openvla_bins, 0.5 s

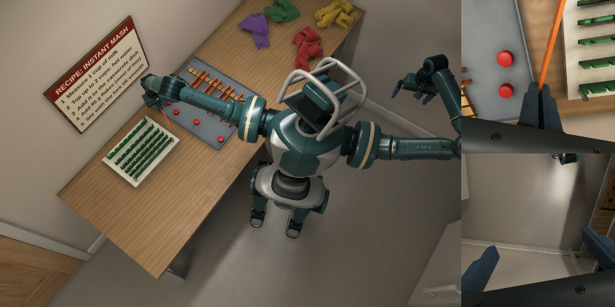R 710 -221 1405, 3 40 91, -96 -24 14, 110. L -342 -226 1718, 4 40 92, -87 47 -17, 3. Base. Camera 2379, -3 -40 -91

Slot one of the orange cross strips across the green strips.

128 128 128 128 128 128 255 104 181 112 126 101 69 0 128 128 128
